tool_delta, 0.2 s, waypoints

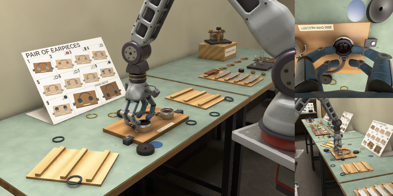R -40 471 1065, 0 100 0, -63 0 -78, 35, tips 18 -26 131, 18 25 131, -18 19 129, -18 -19 129. Camera 1336, -1 34 94, 100 2 0

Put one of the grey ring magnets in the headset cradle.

R500500500500500500502t500499500i500501500m500500500r500500500
